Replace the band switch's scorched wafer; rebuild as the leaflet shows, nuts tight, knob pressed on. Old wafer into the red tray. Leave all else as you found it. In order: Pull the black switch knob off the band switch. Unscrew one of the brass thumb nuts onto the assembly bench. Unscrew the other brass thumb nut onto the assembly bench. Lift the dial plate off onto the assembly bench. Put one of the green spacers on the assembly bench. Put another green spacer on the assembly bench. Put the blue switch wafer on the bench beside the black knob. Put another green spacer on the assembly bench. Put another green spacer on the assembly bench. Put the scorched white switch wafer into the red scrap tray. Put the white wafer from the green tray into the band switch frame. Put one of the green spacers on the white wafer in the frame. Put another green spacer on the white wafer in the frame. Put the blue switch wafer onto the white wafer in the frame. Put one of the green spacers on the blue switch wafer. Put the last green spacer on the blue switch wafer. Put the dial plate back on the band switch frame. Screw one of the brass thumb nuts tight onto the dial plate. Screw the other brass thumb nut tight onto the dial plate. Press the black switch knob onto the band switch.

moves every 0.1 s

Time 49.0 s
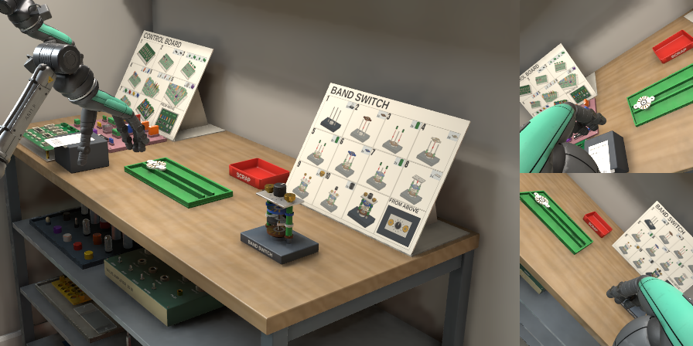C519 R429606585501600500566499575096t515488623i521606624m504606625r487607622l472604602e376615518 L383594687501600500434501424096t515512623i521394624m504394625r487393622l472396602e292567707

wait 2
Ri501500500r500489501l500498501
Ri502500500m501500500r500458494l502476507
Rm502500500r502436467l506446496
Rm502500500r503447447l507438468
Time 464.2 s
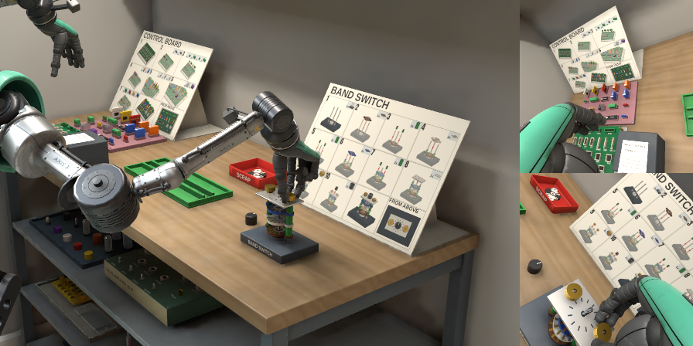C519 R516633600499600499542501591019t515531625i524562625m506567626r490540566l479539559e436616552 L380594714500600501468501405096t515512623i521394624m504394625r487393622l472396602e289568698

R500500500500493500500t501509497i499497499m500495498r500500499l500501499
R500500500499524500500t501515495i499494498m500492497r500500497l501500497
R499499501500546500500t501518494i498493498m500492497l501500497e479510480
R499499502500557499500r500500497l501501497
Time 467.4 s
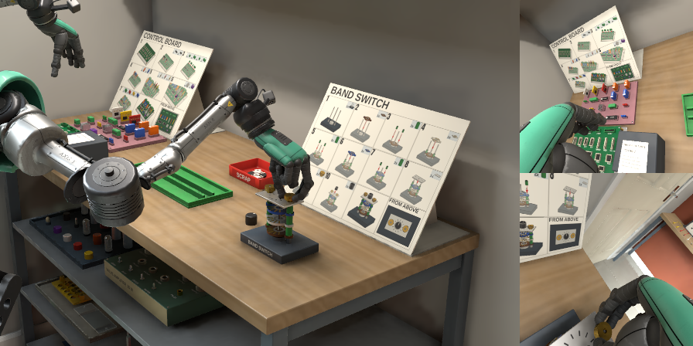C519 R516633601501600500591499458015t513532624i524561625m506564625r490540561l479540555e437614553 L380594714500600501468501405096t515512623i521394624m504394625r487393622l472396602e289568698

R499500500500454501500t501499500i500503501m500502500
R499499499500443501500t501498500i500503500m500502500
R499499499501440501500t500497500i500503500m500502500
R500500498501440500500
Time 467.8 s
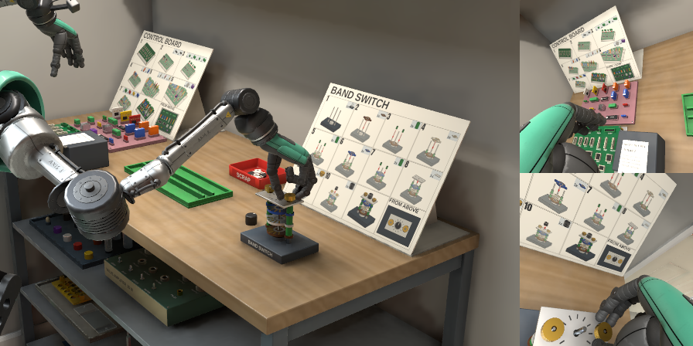C519 R516633601499600499595501530020t514530624i524564625m507566625r490540562l479540556e431619548 L380594714500600501468501405096t515512623i521394624m504394625r487393622l472396602e289568698

R500500498501440500500t501502500i500498500m500498500r500500504l500500504e505499505
R501500498501440500500t501504500i500496500m500496500
R501499499501445500500
R501499500501466500500t500499500m500496500
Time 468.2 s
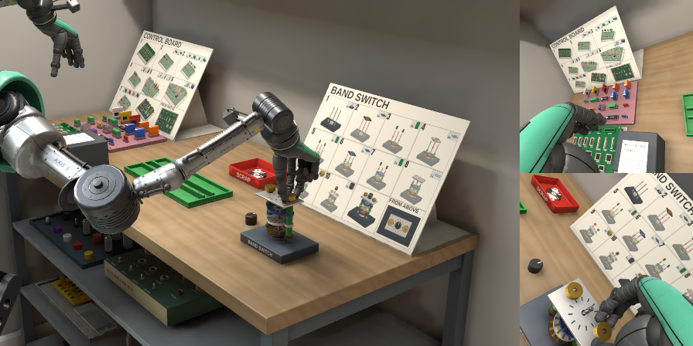C519 R516633600499600499550501587017t515531624i524562625m507564625r490540566l478539559e436616552 L380594714500600501468501405096t515512623i521394624m504394625r487393622l472396602e289568698

R500499501501493500500t500503499i499499500m500499500
R499500500500524500500t501511497i499497499m499497499r500501498l501500498
R498500500499547500500m500499499r500500497e479511480
R499499501499557500500t501509498l501500497
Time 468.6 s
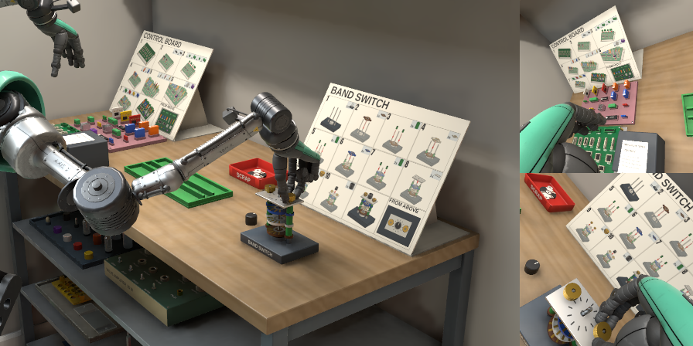C519 R516633600499600499562501579015t515532624i524561625m506563625r490540564l479540558e433618550 L380594714500600501468501405096t515512623i521394624m504394625r487393622l472396602e289568698

R499499502500559499500t502509498i499496499m500497499r500500497
R500500502500559499500t502510497i499494498m500495498r500500497l500500498
R500500502500560499500t503512496m499494497r500500497l500500498
R501500502499560500500t503513495i499493497m500493497r500500497l500500498e518485513
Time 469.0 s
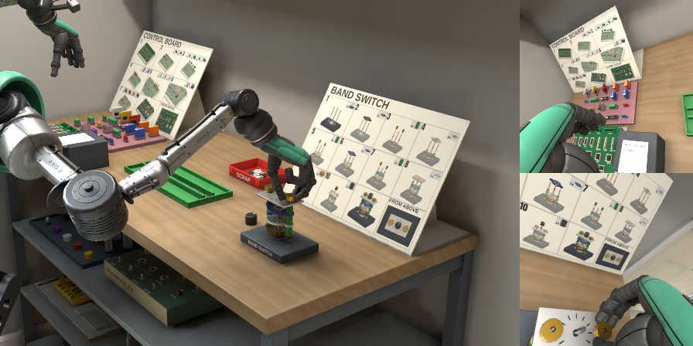C519 R516633600499600500600500506014t514534624i524561625m506563625r490540561l479540556e431618548 L380594714500600501468501405096t515512623i521394624m504394625r487393622l472396602e289568698

R501499501499556500500t502510497i499494498m500495498
R501499501499534500500t501503500i500498500m500498500r500500501l500500501
R500499501499507500500t500499500i500501500m500501500
R499499500499476500500t500499500i500502500m500502500e490505490
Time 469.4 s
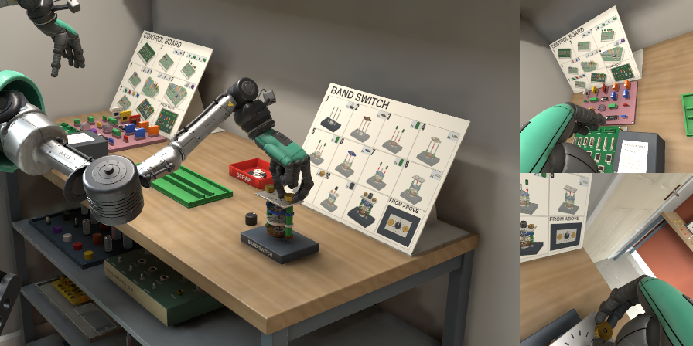C519 R516633601500600500590500457015t513533624i524561625m506564625r490540560l479540555e437613552 L380594714500600501468501405096t515512623i521394624m504394625r487393622l472396602e289568698

R499499499500454501500t501498500i500503500m500502500
R499499499500443501500t500497500i500503500m500502500
R499500499501441500500i500503500m500502500e487509490
R500500499501440500500t500497500r500500501l500500501
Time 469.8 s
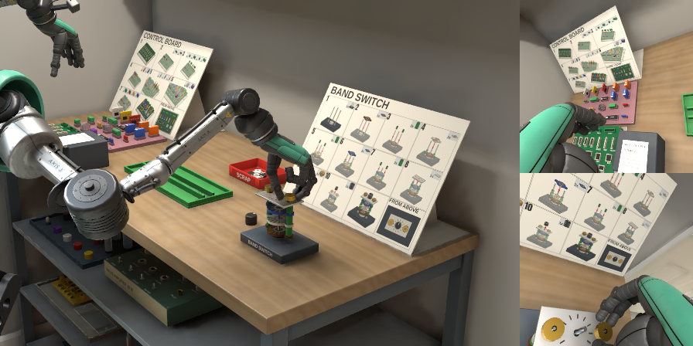C519 R516633601499600499598501519020t514530624i524564625m506566625r490540561l479540556e430618547 L380594714500600501468501405096t515512623i521394624m504394625r487393622l472396602e289567698

R500500498501440500500t501502501i500499501m500498501r500501505l500499504
R501499499501440500500t501504501i500497501m500496501
R501499499501445500500m500495500
R501499499501466499500t501501499i500499499m500499499
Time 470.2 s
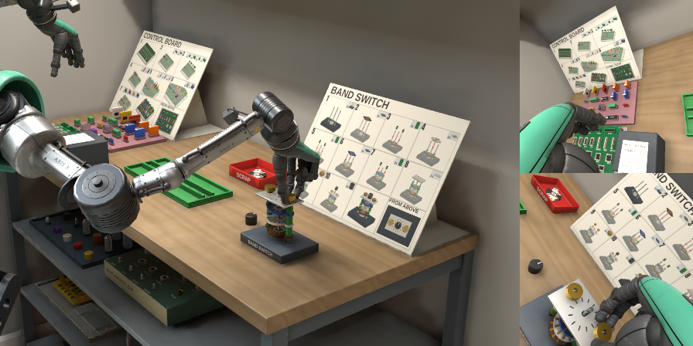C519 R516633600499600499542501591018t515530625i524563626m506564626r490540566l478539560e436616552 L380594714500600501468501405096t515512623i521394624m504394625r487393622l472396602e289567698

R500500500501493499500t500506498i499498499m500498499r500500499l501501499
R499500501500524500500t500503499i500498500m500497500r499500500l501500500
R499499501499546501500t500507499i500498500m500498500e480509481
R499499501499557500500t502514496i499495499m500495498r500500498l500500498
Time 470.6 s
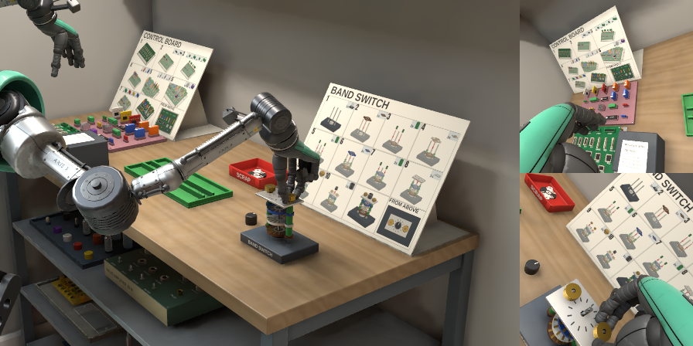C519 R516633600499600499561501579016t514531624i524562625m506563626r490540566l479539560e433617549 L380594714500600501468501405096t515512623i521394624m504394625r487393622l472396602e289568698

R499500501500560499500t503520493i498492497m500492496r500500497
R500500502500560499500t504518494l501500497
R500499502500560500500t504518494i499491497m499491496r500500497l501501497
R501499502499560500500r500500497e519485514
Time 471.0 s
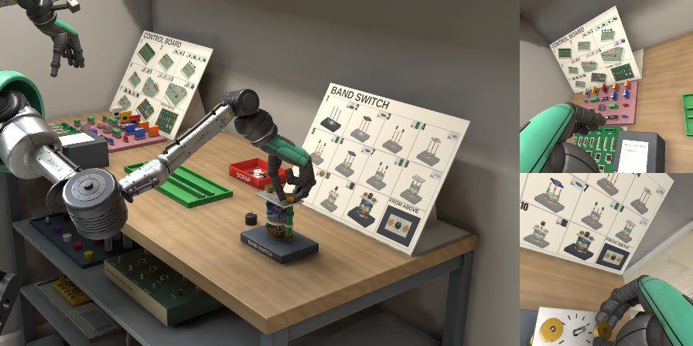C519 R516633600499600500599501517013t514534624i523562625m506563625r490540563l479539557e431617547 L380594714500600501468501405096t515512623i521394624m504394625r487393622l472396602e289568698

R501499501499557499500l500500498
R501499501499537499500r500500497l500500498
R500499501499515499500
R500499500
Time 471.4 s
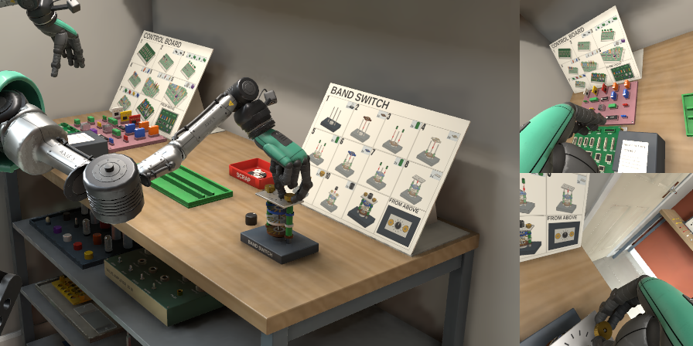C519 R516633601500600500589500455012t514534624i524560625m505562625r490540560l479540554e437613553 L380594714500600501468501405096t515512623i521394624m504394625r487393622l472396602e289568698

Rr500501498l500501498
hold
hold
R500498500r500501498l500501499
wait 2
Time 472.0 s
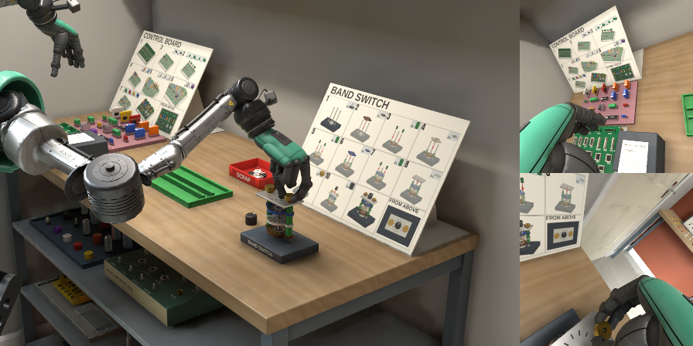C519 R516633601500600500589500454012t515534624i524561625m505562625r490542557l478541551e438612553 L380594714500600501468501405096t515512623i521394624m504394625r487393622l472396602e289568698

R500498500500498500500t502513496i498494498m501494498r500501500
R500498500500493500500t501504499i499498499m500498499r500500501
R500498500500474500500t500499500i500501500m500501500e487505486
R499499500500454501500t500499500r500499500
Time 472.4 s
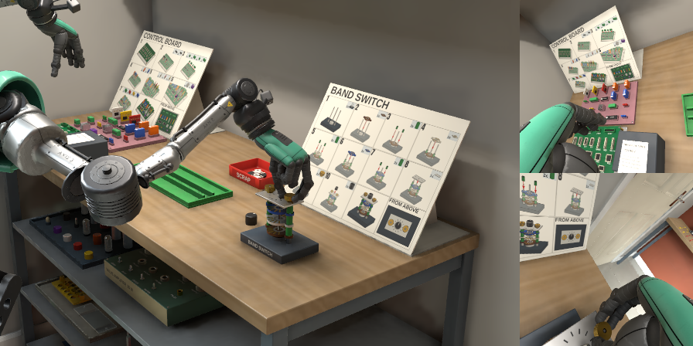C519 R516633601500600500595500469015t515532624i524561625m505563625r490542557l478542551e436613551 L380594714500600501468501405096t515512623i521394624m504394625r487393622l472396602e289568698

R498498500501443500500t500499500i501502500m500502500
R499499499501441500500t500498500i500503500m500502500
R500500499501440500500t499496500i500504500m500503500e496505498
R500500499501440500500t500503500i499498500m501498500r500499510l501497508
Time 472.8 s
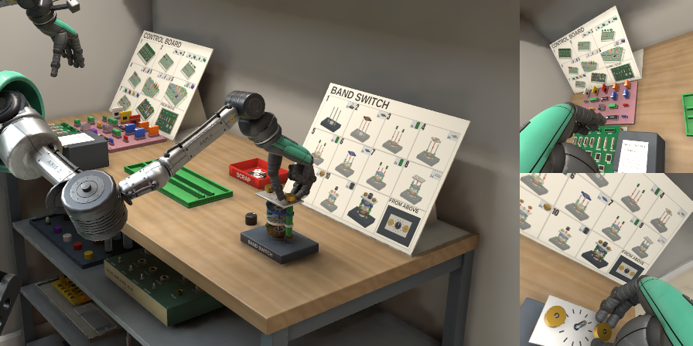C519 R516633601499600499587501550020t515530624i524564625m505566625r490541557l478542551e430618547 L380594714500600501468501405096t515512623i521394624m504394625r487393622l472396602e289568698

R500500498501441500500t500505500m501496500
R500500498501445500500
R500499499500466500500t500499500i500496501m500495500
Rt499506498i500499500m500497499
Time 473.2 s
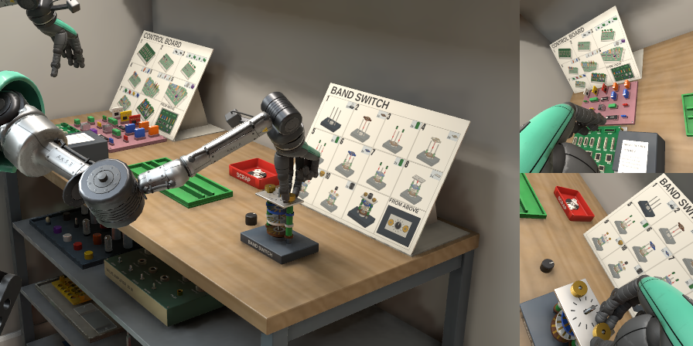C519 R516633600500600500536500593015t516532625i523562625m506563626r490540566l479539559e437615553 L380594714500600501468501405096t515512623i521394624m504394625r487393622l472396602e289568698

R500500500500500500500t500519493i499493497m500493496r500500497l500501498
Rt502531487i498489495m499488494
Rt502533485i498487494m499486493l501500497
Rt501531486i498487495r500500497l501501498
